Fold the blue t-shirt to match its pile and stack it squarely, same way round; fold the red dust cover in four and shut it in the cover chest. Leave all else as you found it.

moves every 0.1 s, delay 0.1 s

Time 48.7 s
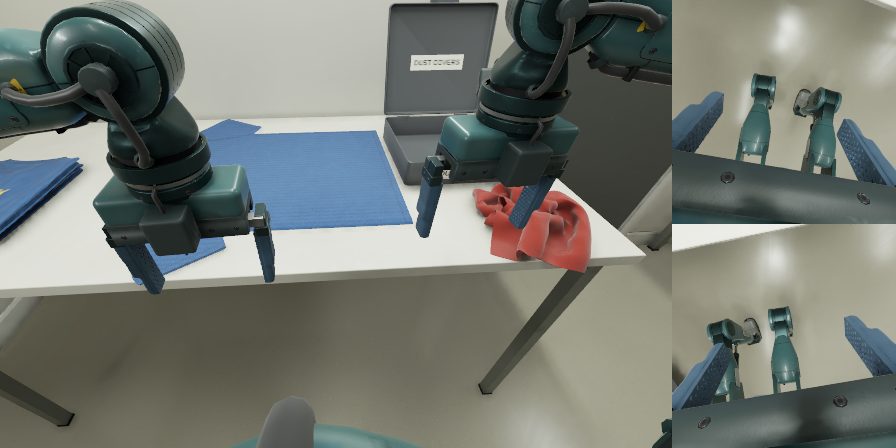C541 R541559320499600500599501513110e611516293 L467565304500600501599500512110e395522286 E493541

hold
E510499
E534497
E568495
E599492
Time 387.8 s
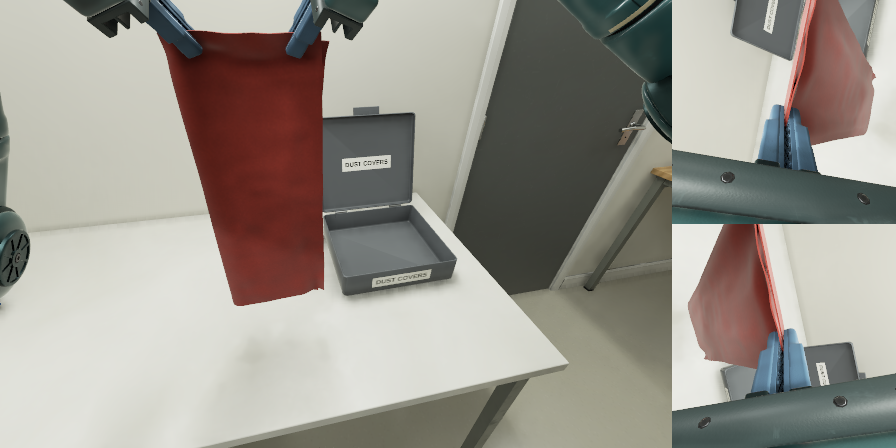C534 R487506362447567552486433573003e575509312 L458505355529567568515567428003e420538296 E489534

B515461500
B515461500
B515462499
B514462499
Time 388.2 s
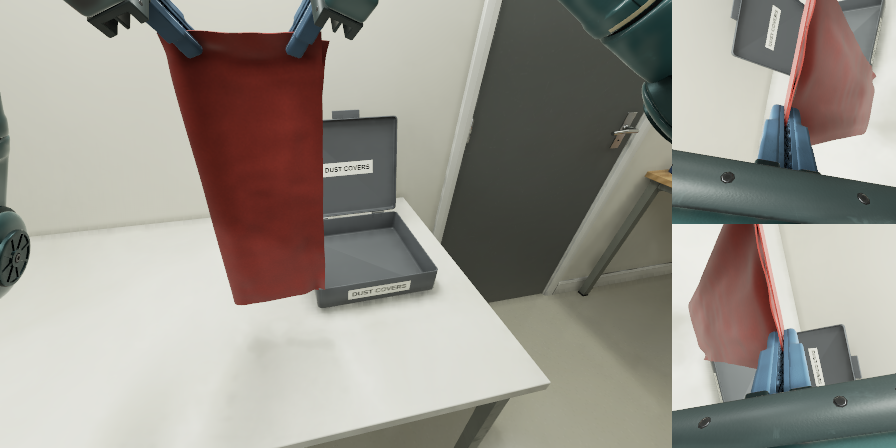C534 R487506362447567552486433573003e575509312 L458505355529567568515567428003e420538296 E489534

B514464500
B514465500
B514466500
B513466500
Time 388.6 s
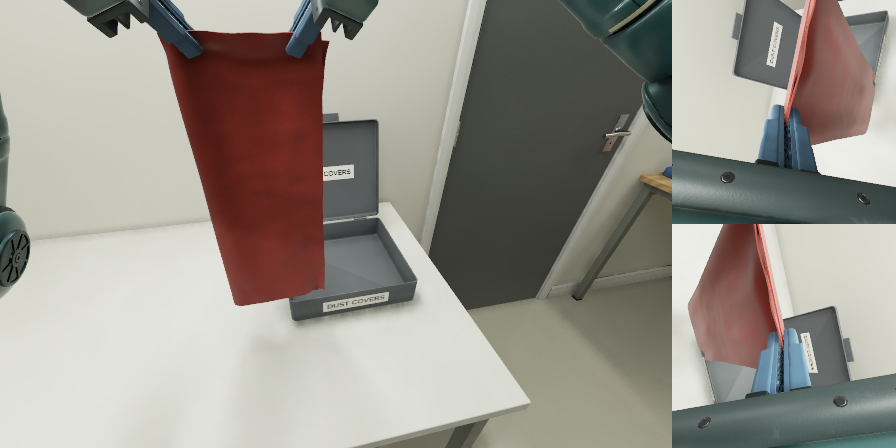C534 R487506362447567552485433573003e575509312 L458505355529567568515567428003e420538296 E489534

B512468500
B512469500
B511471500
B511472500
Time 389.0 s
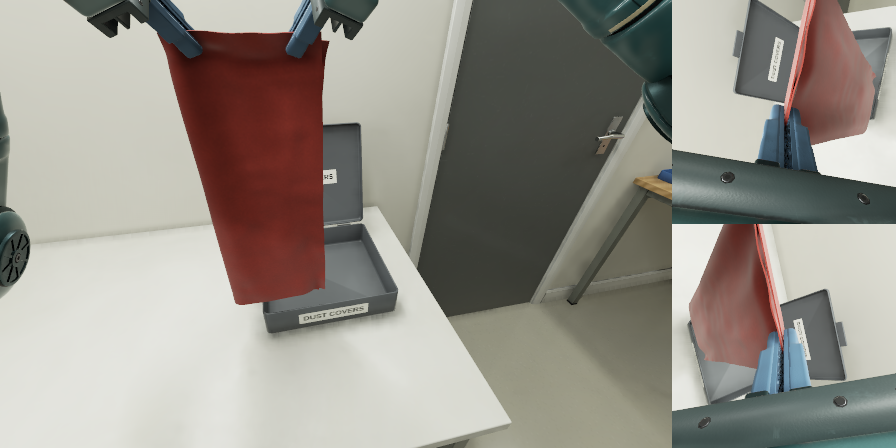C534 R487506362447567551486433573003e576509312 L458505355529567568515567428003e420538297 E489534

B510473500
B510475500
B509478500
B508480500
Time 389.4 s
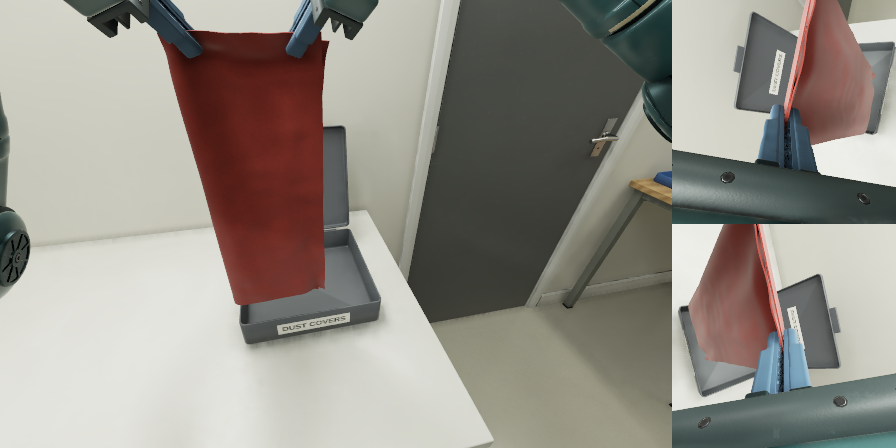C534 R487506362447567551486433573003e576509312 L458505355529567568515567428003e420538297 E488534

B507481500
B507482500
B506484500
B505487500
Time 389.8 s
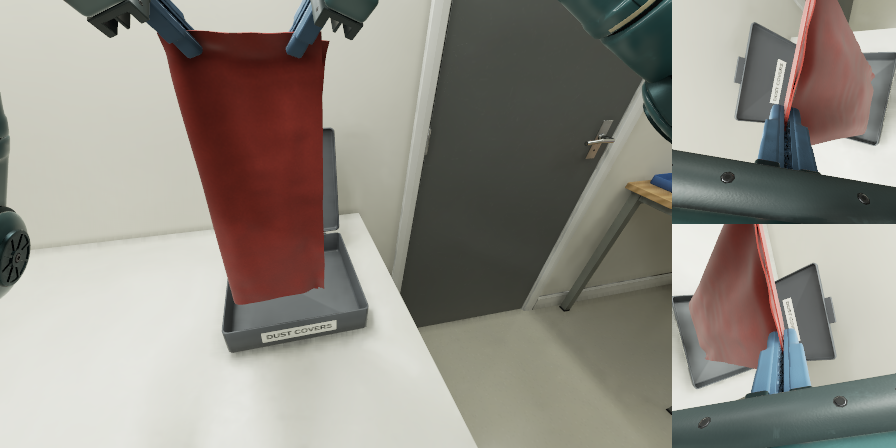C534 R487506362447567551486433573003e576509313 L458505355529567568515567428003e421538297 E489534

B504489500
B504491500
B503493500
B502496500
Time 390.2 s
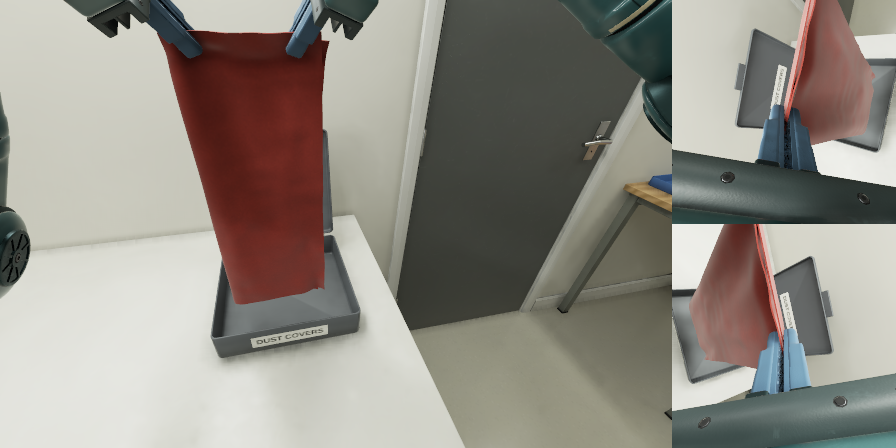C534 R487506362447567551486433573003e577509313 L458505355529567568515567428003e421538297 E489534

B501498500
hold
hold
hold
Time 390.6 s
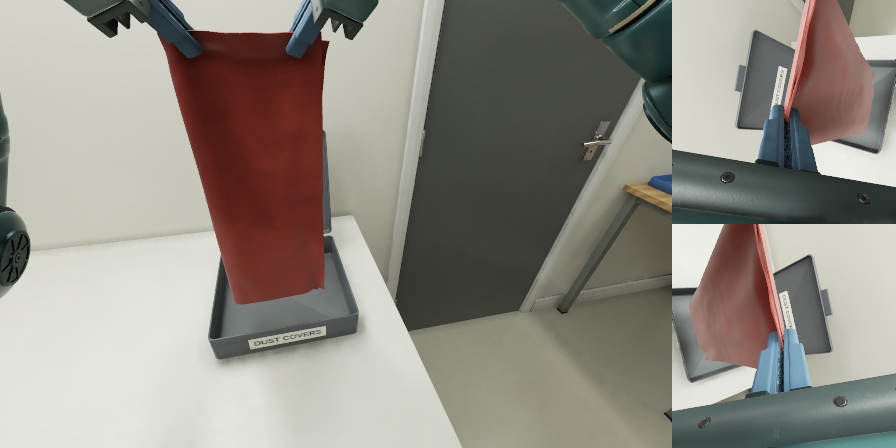C534 R487506362447567551486433573003e577509313 L458505355529567568515567428003e422538298 E489534

R500500500500500500500 L500500500
hold
hold
hold
hold
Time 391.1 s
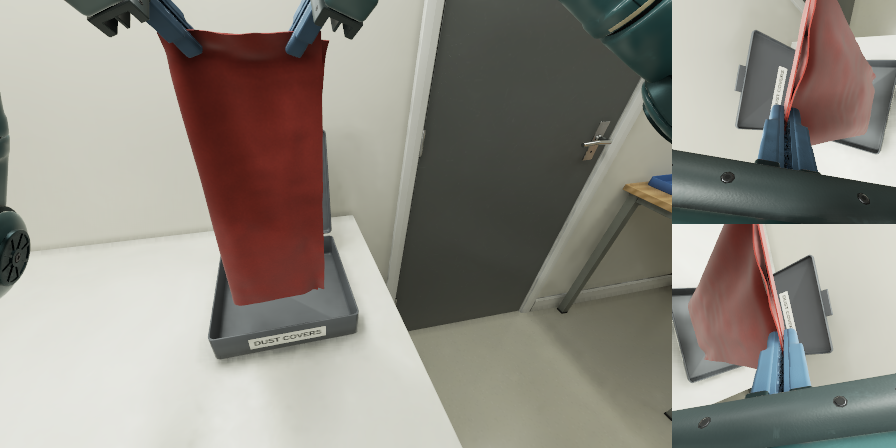C534 R487506362447567551485433573003e577509313 L458505355529567568515567428003e422538297 E489534

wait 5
R501502499 L500502499
R501504497 L500504497e493502498
R501507496 L500507496e490504497
R500509495 L501509495e490505497
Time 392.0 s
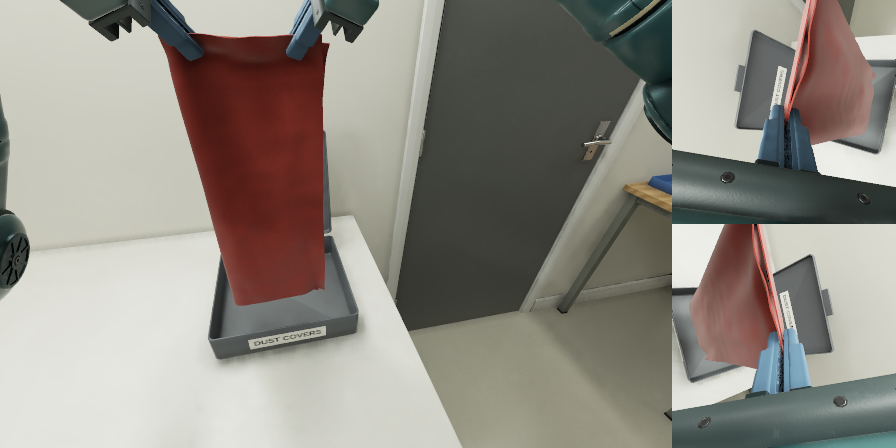C534 R487507361447567552486433573003e578510313 L459506355529567568515568428003e421538297 E489534

R501511495 L501512495e488508496
R501513494 L501513494e486508495
R501516493 L501515494e484507494
R501517493e504505501 L502517494e484508493
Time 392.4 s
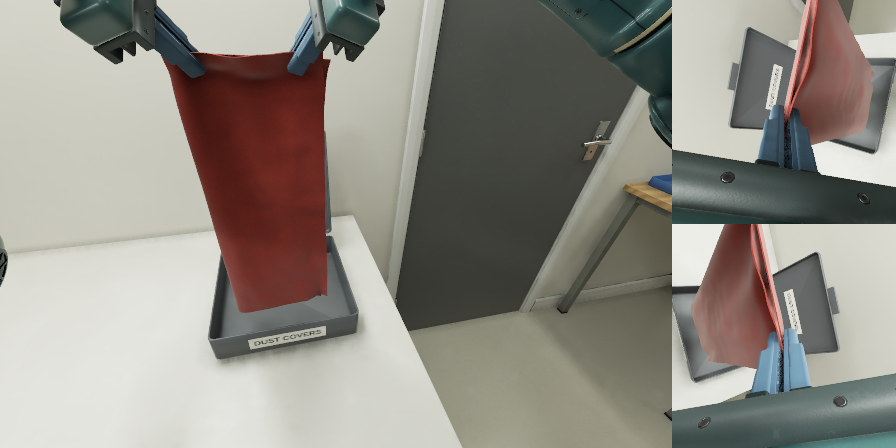C534 R488512359447567552486433573003e580512313 L459511353529567569515568428003e415541295 E489534

R501518494e509507500 L502519494e484509492
R500520494 L501521495e484509492
R500521496499499500500 L500521497499500499500e482508490
R500519498 L500520499e483506490
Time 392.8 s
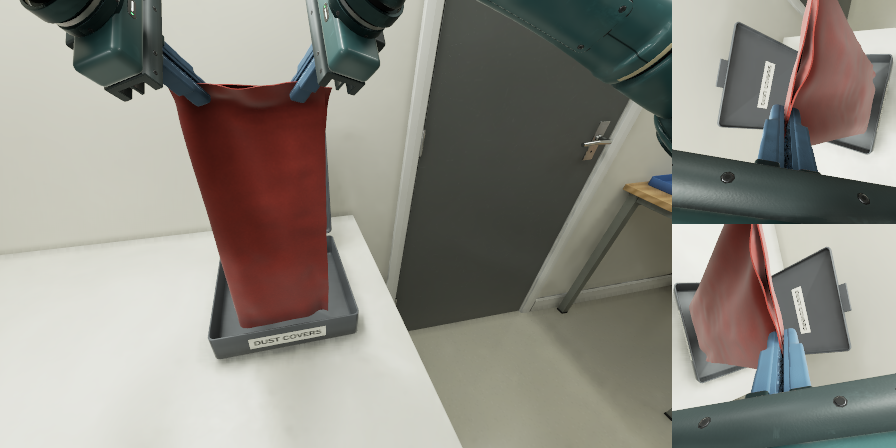C534 R488521356447567552485433573003e584516314 L460520350529567568515568428003e406546291 E489534

R500519500 L500519500
R500519502 L500519502
R499517504 L499517504
R498517506 L498518506
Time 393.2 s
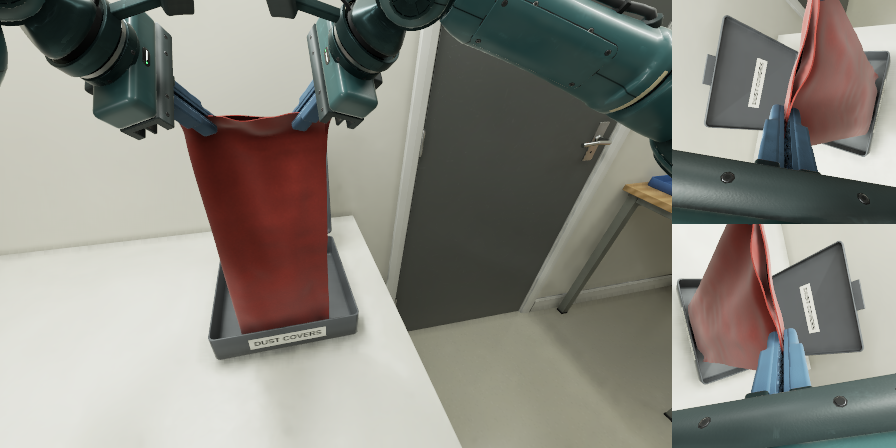C534 R488529356447568551485433573003e586520314 L460528350529567568515567427003e403550289 E489534

R497516511501500500500 L497516511
R497515516 L497515516501500501500
R497515519501500501500 L496515520
R496515520 L496515520501500500500
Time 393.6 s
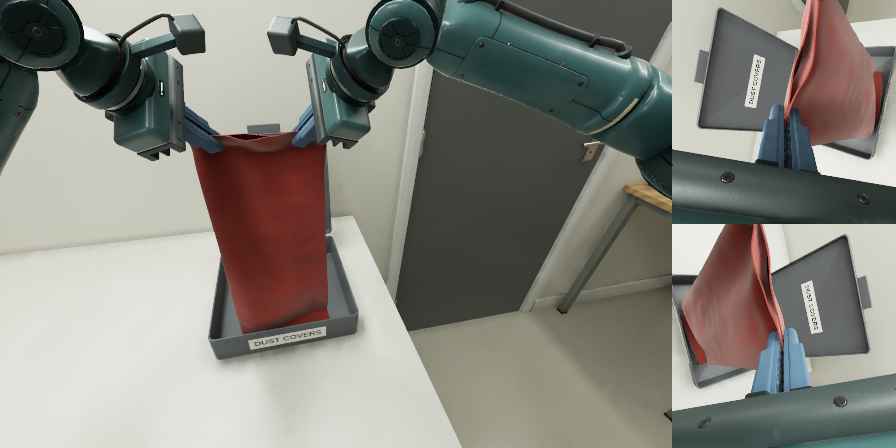C534 R487536361447567551485433572003e585524315 L459535355529567568515567428003e402554288 E489534

R496516519501500500500 L496516518
R496516518502500500500 L496517517501500500500
R496517517 L497517517502500500500
R497518516 L497518517e505513500
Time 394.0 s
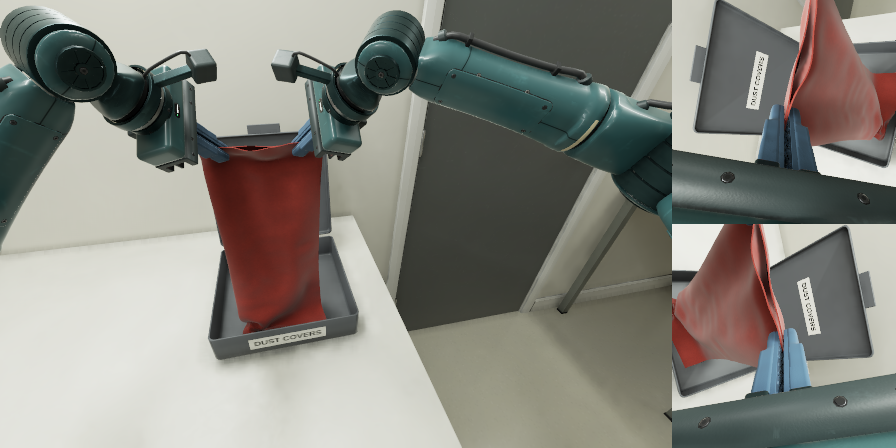C534 R485543370446566553486431571003e583528317 L457542364529566569515568428003e403558287 E489534

R497518516501500500500e496507502 L497518516e506514500
R497519516 L497519516501500500500e505513499
R497519516501500500500 L496519516e502509498
R497520516 L496520516501500501500e502508498
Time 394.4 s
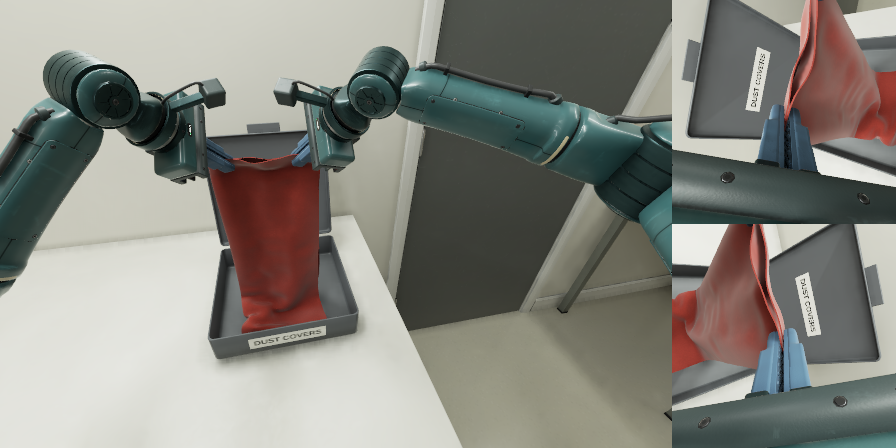C534 R484551377446565553486430570003e581531319 L456550371529565570515570430003e405563287 E489534

R497519516501500501500 L496520516501500501500
R496519516 L497519516501500500500
R496520517501500500500 L497519516501500500500
R496519517502500500500 L497519517501500500500
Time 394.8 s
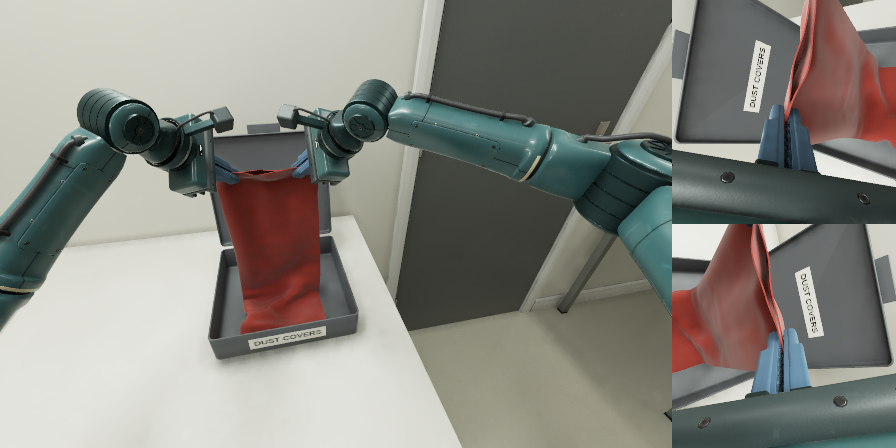C534 R482561385446564554486429569003e577537321 L454560379529564571514571431003e407567287 E489534

R497520517 L496520517501500500500
R497520517 L497521517501500500500
R497520517501500500500 L497520516
R497520516 L496520515501500501500
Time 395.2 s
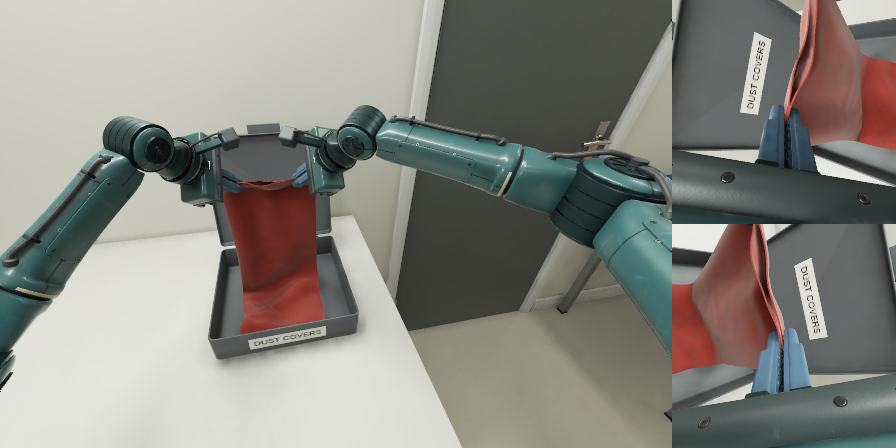C534 R481568392446563555486428568003e574541321 L452567386529563572514572432003e409569287 E489534

R497520515 L497520514
R497520513501501500500 L497520513501500500500
R498520512 L497520512
R498520510500500500500 L498519511500500500500
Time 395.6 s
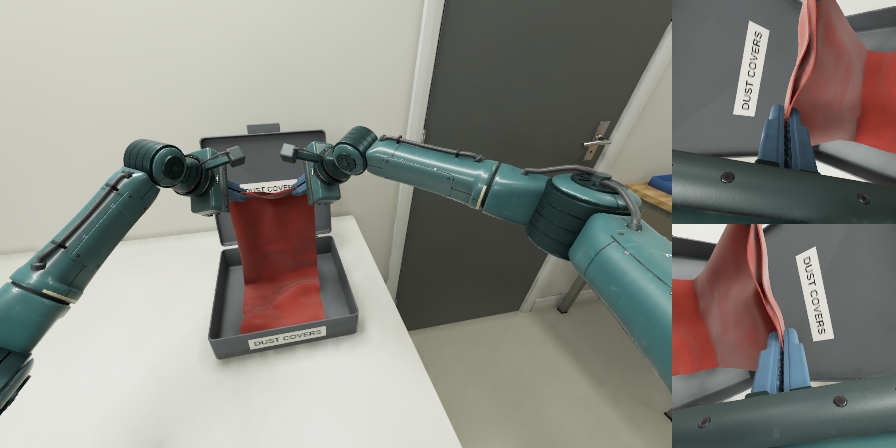C534 R479578399446562556486427567003e568547322 L451578393528562573514573432003e412572288 E489534

R498518509499500500500 L498518509499500500500
R498516508 L498516507
R499514507499500500500 L499515506499500500500
R499513505498500500500 L499513505
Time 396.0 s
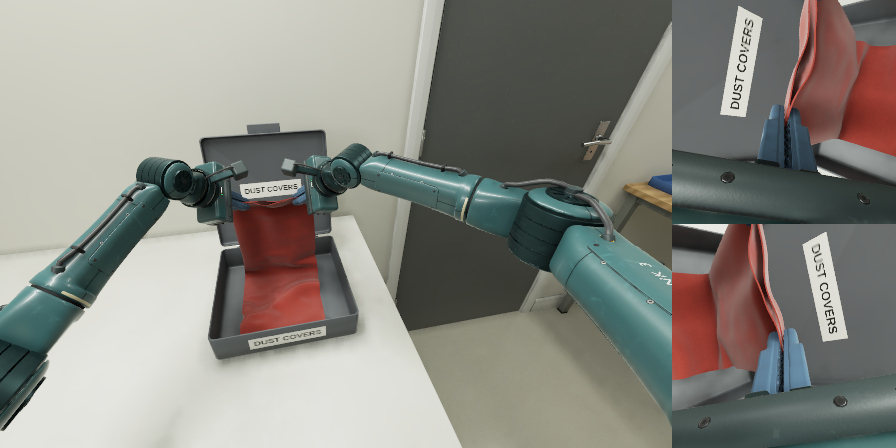C534 R478585403446563556486428568003e565550323 L450584397529563572514572432003e414572288 E489534

R500511504 L499510504499500500500
R500509503 L499508503
R499507502 L500506502
R499504502 L500505501499500500500
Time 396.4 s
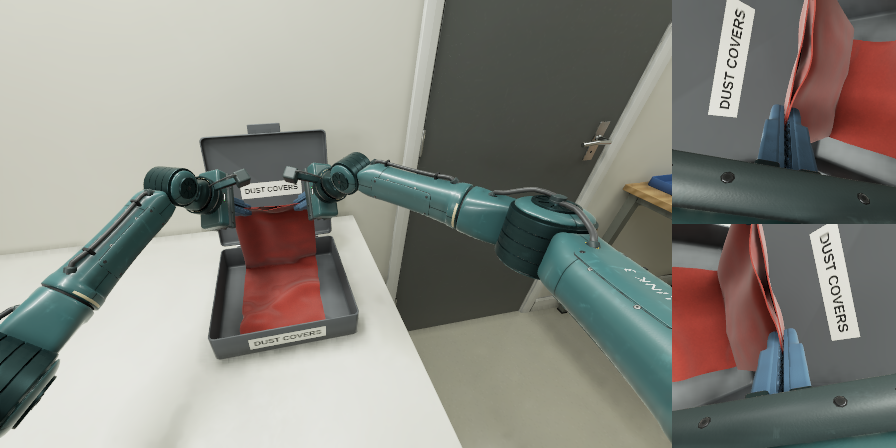C534 R478590405446564555486429569003e562553322 L450589399529564571514571431003e416572289 E489534

R500502501
hold
hold
hold
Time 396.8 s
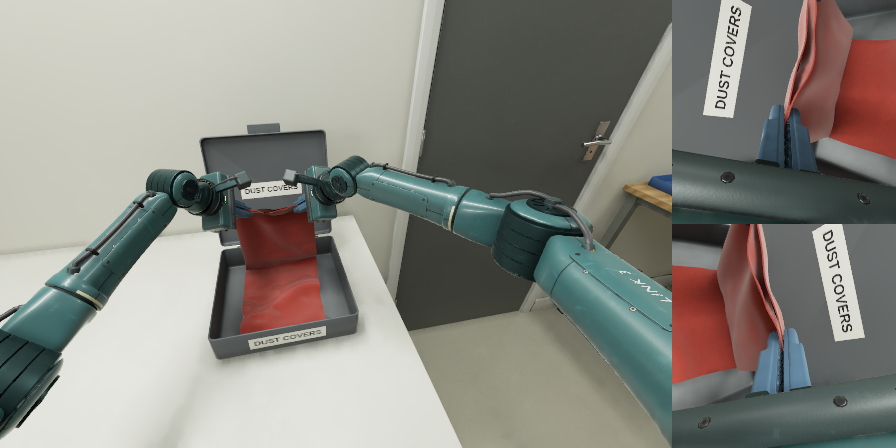C534 R478592406446564555486429569003e561554322 L450591399529564571514571430003e417572289 E489534

hold
hold
hold
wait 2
R500502499499500500500 L500502500
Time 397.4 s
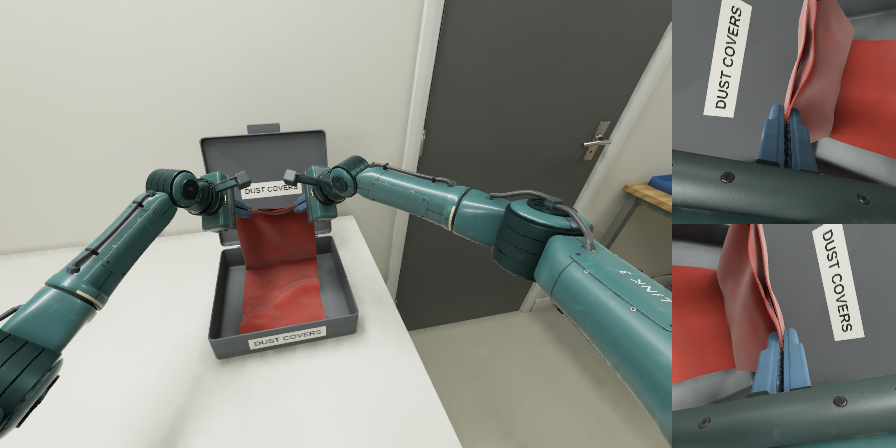C534 R478592406446564555486429569003e561554322 L450590399529564571514571430003e417572289 E489534

R500504498 L500505499499500499500
R500507497498500499500 L500508497
R501509496498500499500e501499500 L501510496498500500500
R501512494497500499500 L501512495497500500500
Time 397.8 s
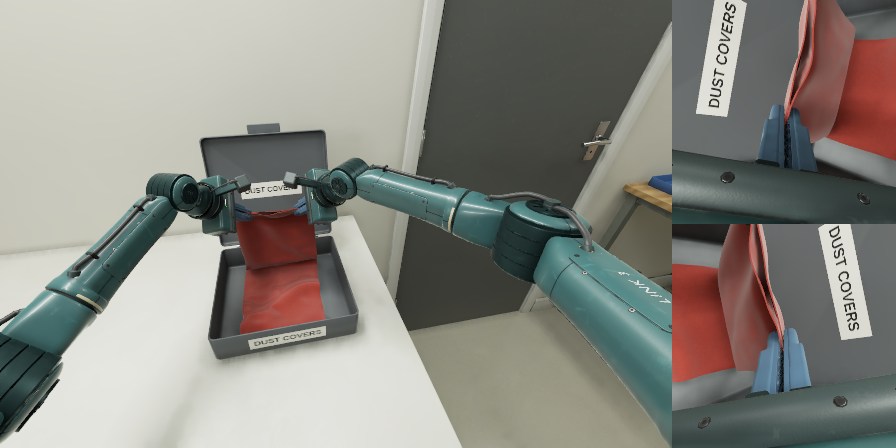C534 R478594405446565553486431571003e561554322 L450593399529565570514570430003e417573289 E489534

R502513493496500499500 L502513493497500499500
R502515491496500499500 L502515492496499499500
R502515491496500499500 L502515491496500499500
R502514490496500499500 L502514491496500499500
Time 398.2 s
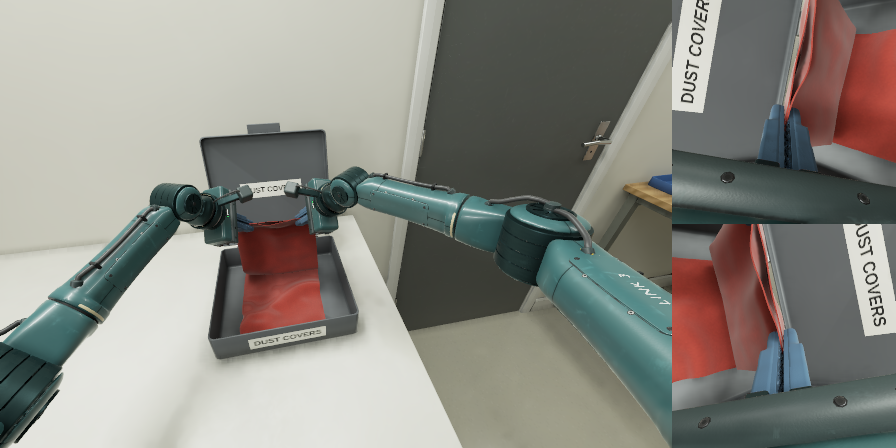C534 R479600401447569550485435574003e562556322 L451600395530569566515565426003e416577287 E489534

R501513490496500499500 L501513490496500499500
R502513489496500499500 L502512489496500499500
R502512488496500499500 L502512488497500499500
R503511487496500499500 L503511488497500499500
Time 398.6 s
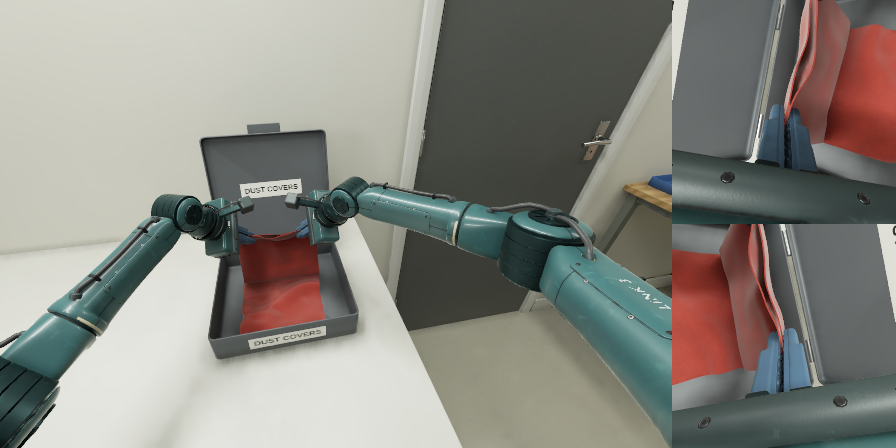C534 R480605397448572546484439578003e564557322 L451605391530571563516561423003e416579285 E489534

R503510487496500499500 L503511487496500499500
R503510486497500500500 L503510486496500500500
R503510486497499500500 L503510486496500500500
R503509486496500499500 L503509486496500499500
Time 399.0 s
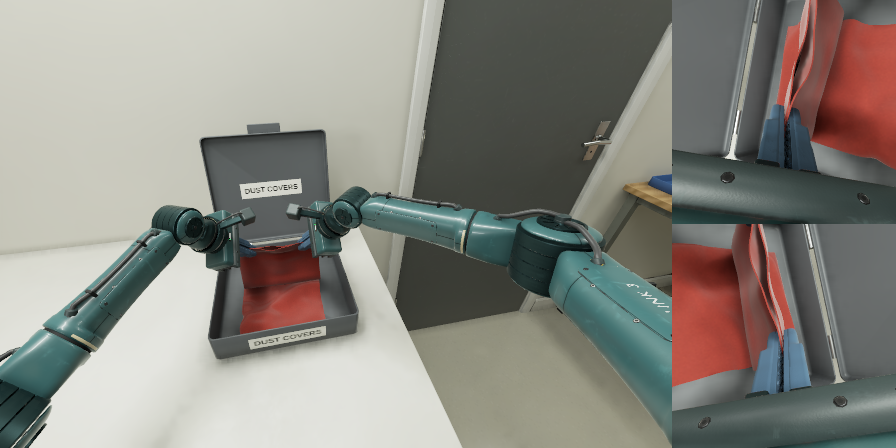C534 R481610391449575542484443581003e567559321 L453609385531574559517557420003e414582282 E489534

R502509485496500499500e506499499 L503510485496500499500
R503510485496500499500e505499500 L503511485496500499500
R503510486496500499500 L503510486496500499500
R503510485496500499500 L503510486496500499500
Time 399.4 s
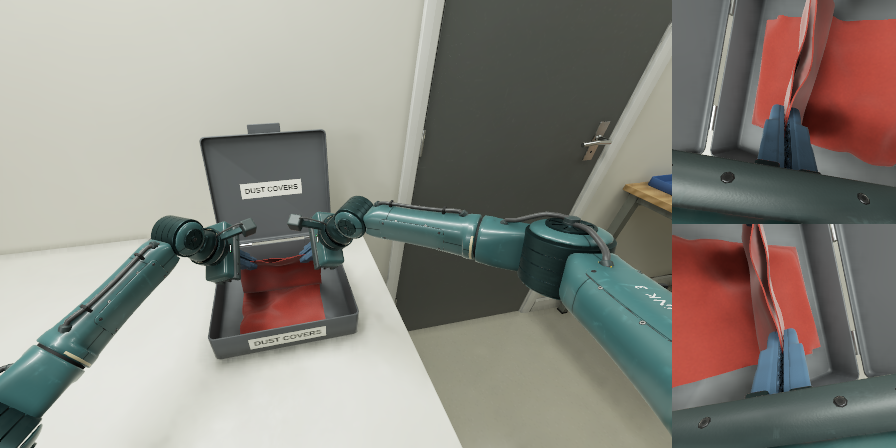C534 R482614385450578538483448584003e570559320 L454614379532577555518552417003e412585279 E489534

R503510486496500499500 L503510486496500499500
R503510486496500499500 L503510486496501499500
R503510486495500500500 L503510486496500499500
R503509487496499500500 L503510487496500499500
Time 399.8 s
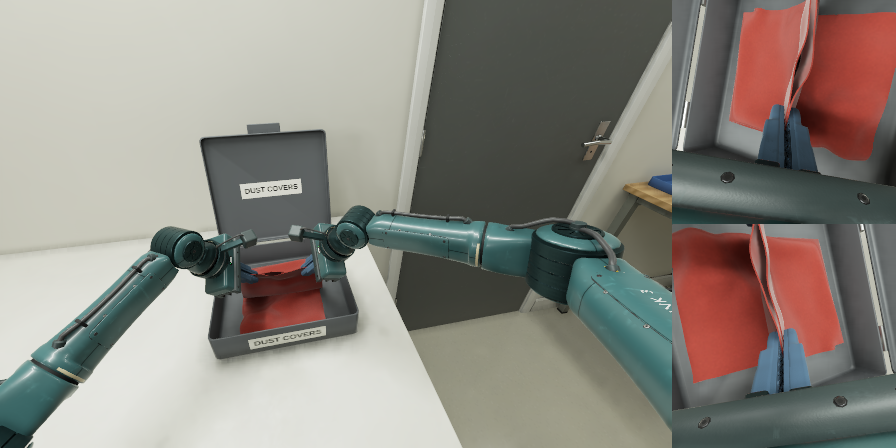C534 R484619378451581533483454587003e572560320 L455618373533580550518547414003e411588276 E489534

R502508487496499499500 L503509487496500500500
R502508488497500499500 L502507489496500500500
R502507491497500499500 L502506491497500499500
R501505494 L502505494498500499500
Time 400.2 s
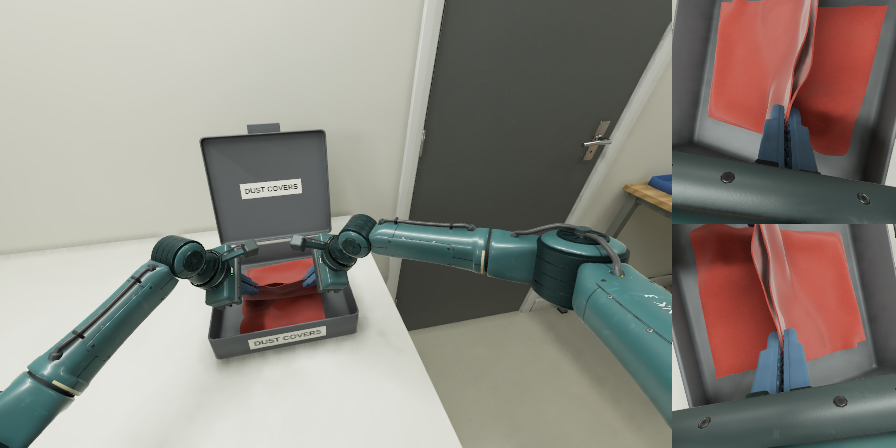C534 R485623373451583529482458589003e574562319 L456622368534582546519542411003e410590274 E489534

R501502496499500500500 L501503496
R501501498 L500501498
hold
hold
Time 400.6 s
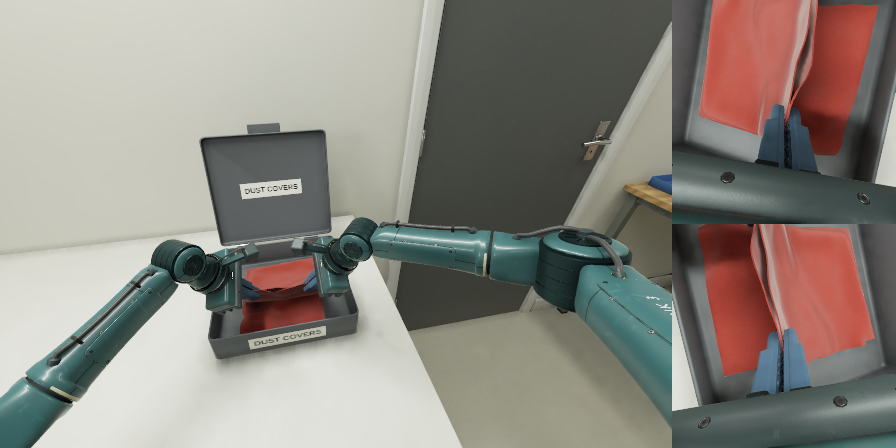C534 R485624372452583527482460590003e575562318 L457623366534583545519541411003e409591273 E489534

hold
L500500500
R500501499 L500501499
R500502497499500500500 L500503497
R500504496 L500504496499500500500
R500504496 L501504496
R501504496 L501504496
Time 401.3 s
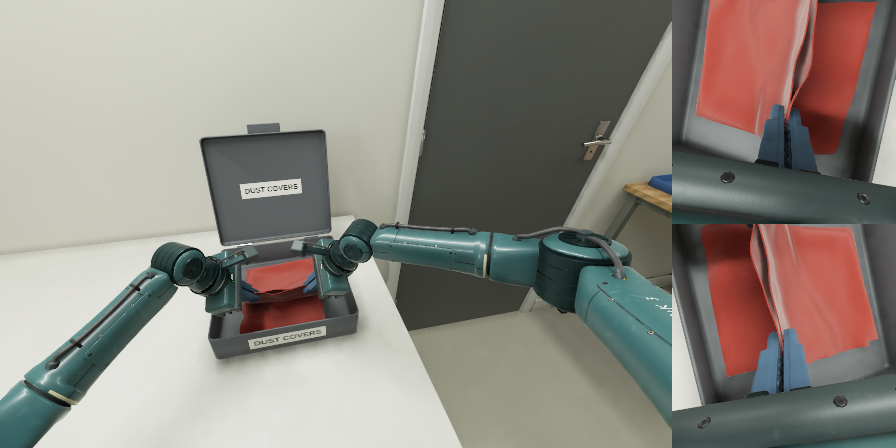C534 R485624371452583527482460590003e575563318 L457624365534583545519541411003e409591272 E489534

R501504496 L500504496499500500500
R500504495499500500500 L500504496
R500504495 L501504496
R501504496 L501504496
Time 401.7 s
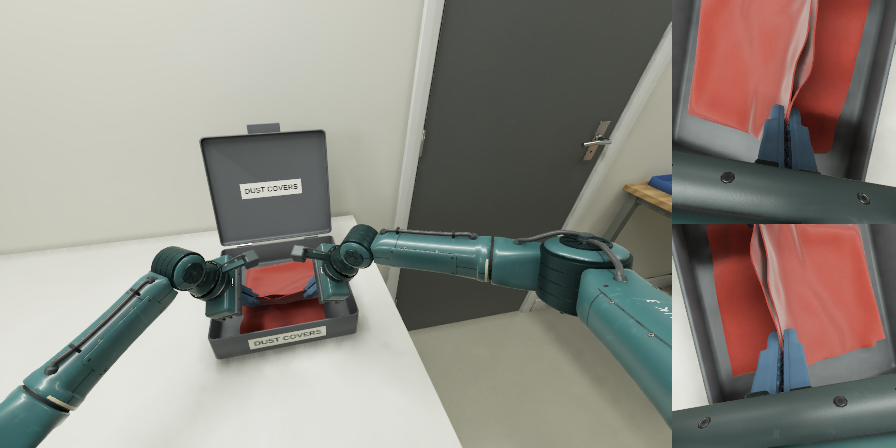C534 R485626369452583527482461590003e575564318 L457626363534583544519540410003e409592271 E489534

R501504496 L501503496499501500500
R500504496499500500500 L501503496
R500504496 L500504496
R501504496 L500504496
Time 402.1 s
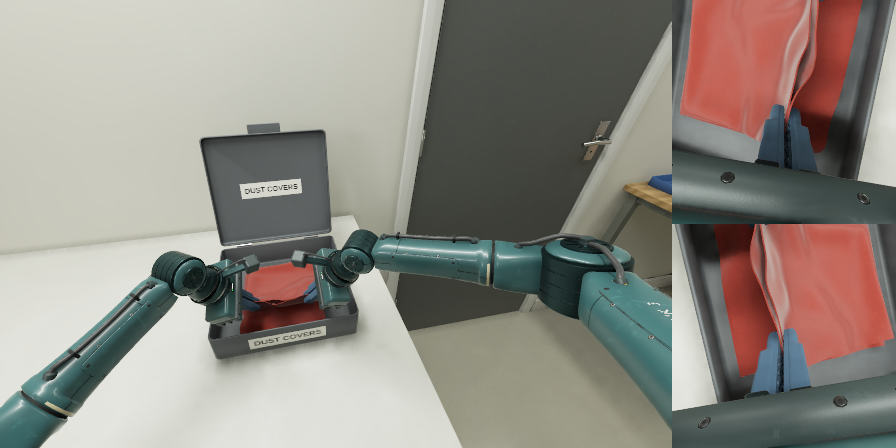C534 R485628367452584526482461590003e576565317 L457627362534584543518539410003e408593270 E489534

R501504496 L501504496499500499500
R501504496499500500500 L501504496
R500504496e501498500 L500504497
R500504496 L500504496
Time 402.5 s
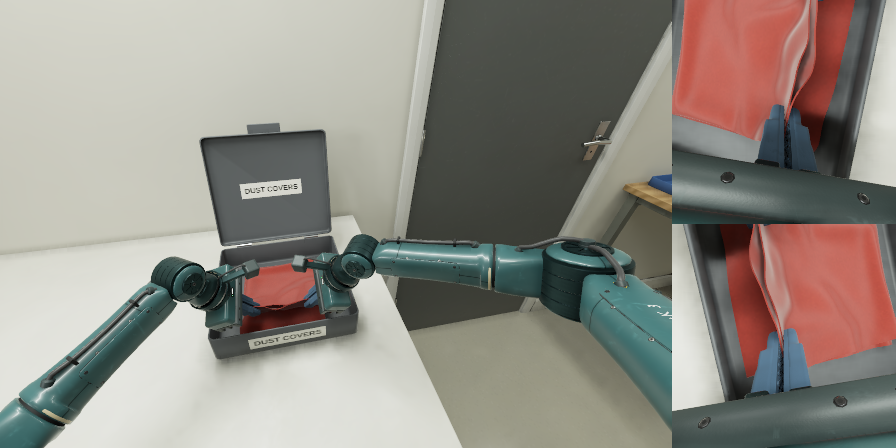C534 R486630365452584525482462591003e577565317 L457629360535584542518538409003e408594269 E489534

R500503496 L500504496499500500500
R501503496 L500503497
R501503497499500500500 L500502497
hold
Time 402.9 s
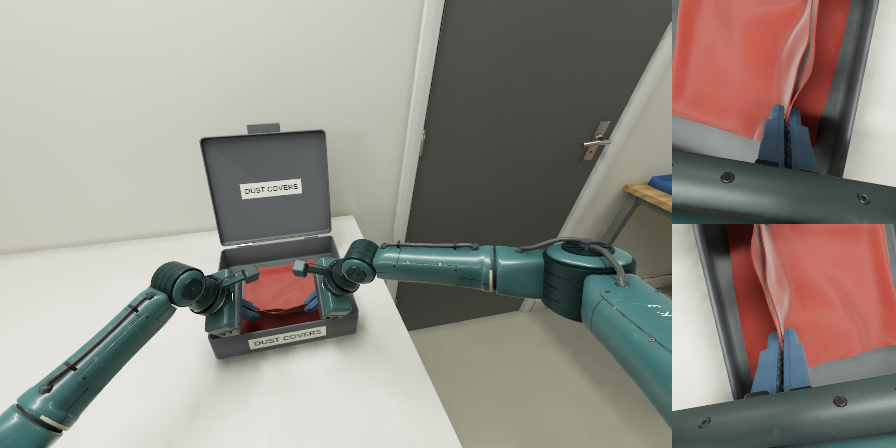C534 R486631364452584525482462591003e577565317 L457631359535584542518537409003e408594268 E489534

hold
R499500500
hold
hold
R500500500500500500521 L501500500500500500521
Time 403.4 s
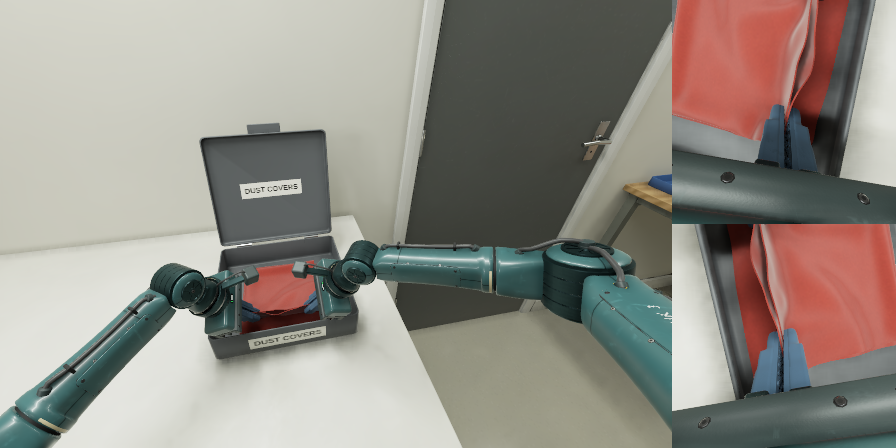C534 R486632363452584524482463591003e577566317 L457631358535584542518537409003e407595267 E489534

hold
hold
hold
hold
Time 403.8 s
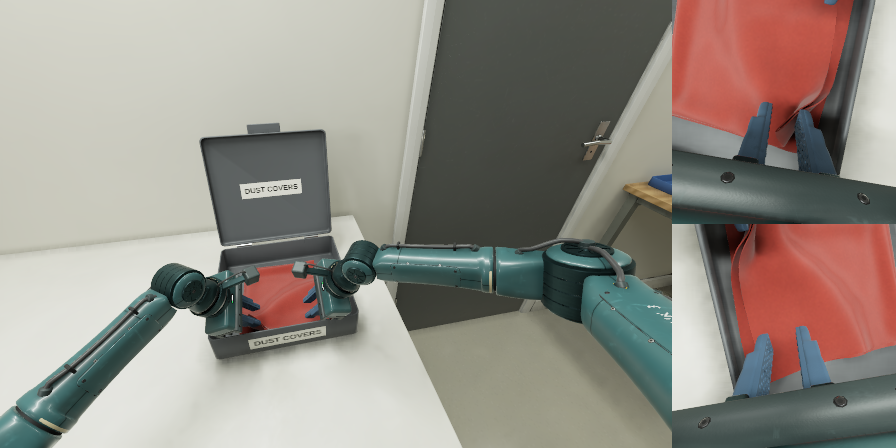C534 R486632363452584524482463591024e577566317 L458631358535584542518537409024e407595267 E489534

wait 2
R500499500
L500499500
R501498500 L499498500
R501497499 L499497500
R502495499 L499495499
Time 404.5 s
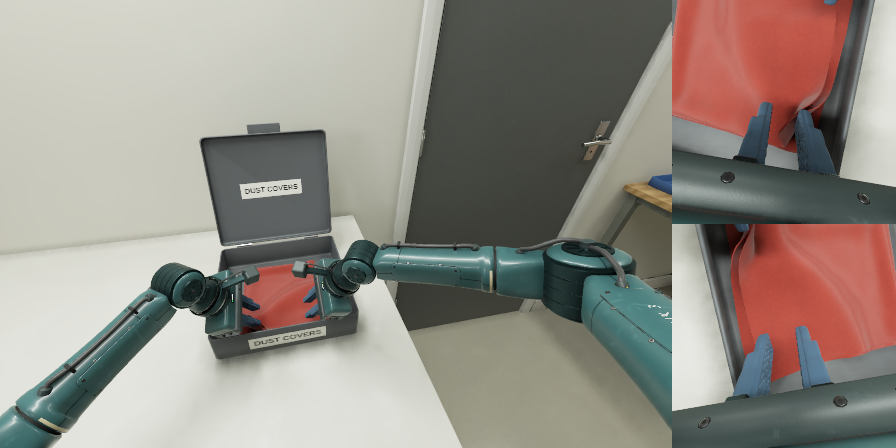C534 R486631363452584524482463591024e577565317 L458630358535584542518537409024e407594267 E489534

R503493498 L498493497
R504491497 L497491496
R505489497 L497489495
R506487498 L496487495
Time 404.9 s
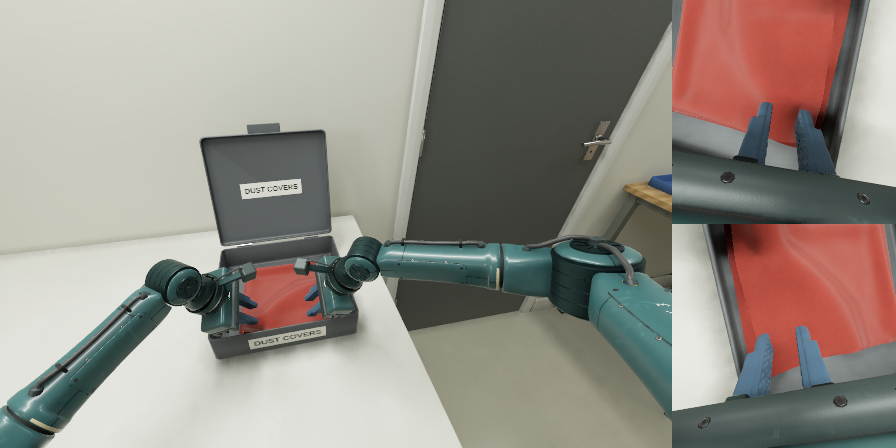C534 R487629362452584524482463591024e579564317 L457628357535584542518537409024e406594267 E489534

R506486497 L495487495
R506486497 L495486495
R506486498 L495485495
R508484499 L493483495
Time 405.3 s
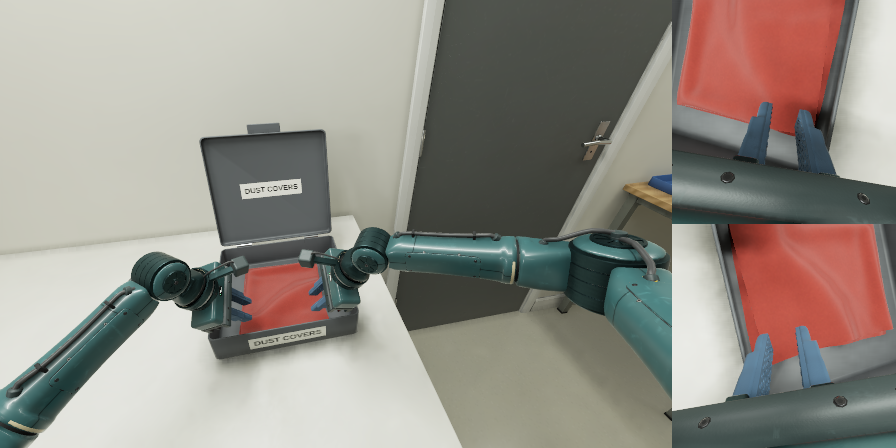C534 R490622361452584524482463591024e584560316 L454621354535584542518538409024e402592266 E489534

R509482499 L492482495
R510480500 L491479495
R510478500 L490477494
R511478500e510486498 L488476494
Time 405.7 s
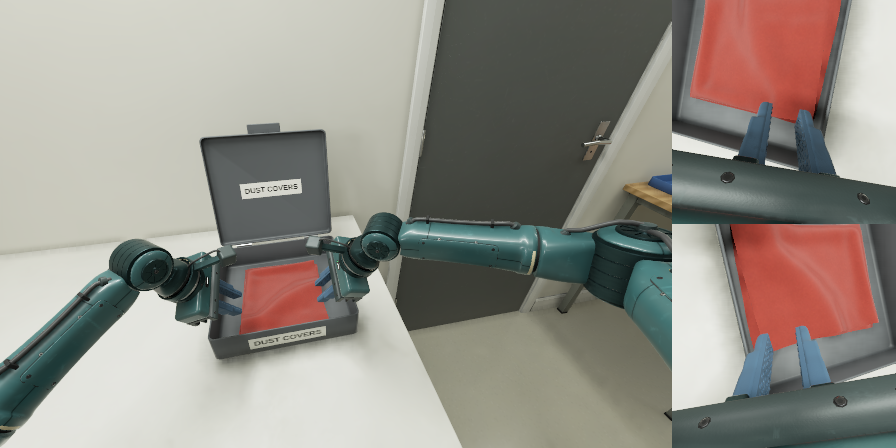C534 R494615360452584524482463591024e587557315 L451613352535584542518538409024e399590265 E489534

R510476500501500499500 L487476493
R510476501501501499500 L487477492
R508475502502501499500 L485479490501500500500
R507474503504502497500 L484481488502500500500
